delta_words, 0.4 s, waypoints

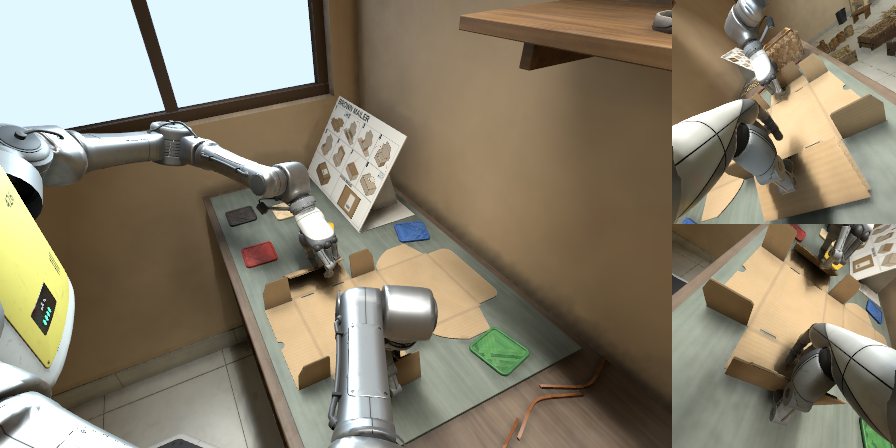R 51 668 435, 7 96 -27, -25 27 93, 28, tips 15 20 122, 17 80 123, 6 47 80, -11 44 71. L -74 630 704, 8 99 -11, -56 13 82, 20, tips 16 -27 121, 17 -80 123, 7 -47 80, -11 -43 71. Base. Camera 690, -3 58 82, 100 6 0

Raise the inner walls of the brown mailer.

R down 2 tipaway 0 close 1t501503500i499505501m500500500r500500500 L right 4 down 12 near 7 tipnear 10 tipright 7 open 3t499504501i500500500m500500500r500500501 B500500500
